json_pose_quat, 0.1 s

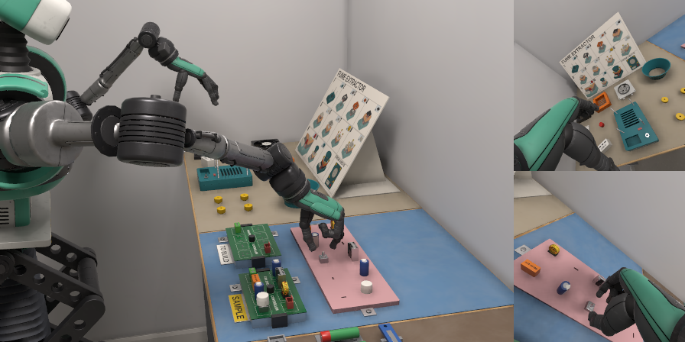R 598 -258 51, 0 0 -100, 99 -17 0, 16, tips 15 25 124, 16 68 125, 7 43 74, -10 40 66, -21 39 59. L 478 332 233, 0 0 -100, -100 0 0, 96, tips 15 12 123, 21 -106 124, 4 -106 125, -13 -107 122, -28 -104 102. Base. Camera 141 -1266 622, 28 89 -35, 95 -32 -4
{"right": {"position": [0.598, -0.258, 0.051], "rotation": [0.002, -0.765, -0.644, 0.001], "gripper": 0.016, "thumb": [0.015, 0.025, 0.124], "index": [0.016, 0.068, 0.125], "middle": [0.007, 0.043, 0.074], "ring": [-0.010, 0.040, 0.066], "little": [-0.021, 0.039, 0.059]}, "left": {"position": [0.478, 0.332, 0.233], "rotation": [0.000, 0.707, -0.707, 0.000], "gripper": 0.096, "thumb": [0.015, 0.012, 0.123], "index": [0.021, -0.106, 0.124], "middle": [0.004, -0.106, 0.125], "ring": [-0.013, -0.107, 0.122], "little": [-0.028, -0.104, 0.102]}, "base": [0.000, 0.000, 0.000]}

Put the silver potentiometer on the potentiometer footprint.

{"right": {"position": [0.599, -0.258, 0.044], "rotation": [0.002, -0.766, -0.643, 0.001], "index": [0.015, 0.068, 0.125], "little": [-0.022, 0.039, 0.058]}}
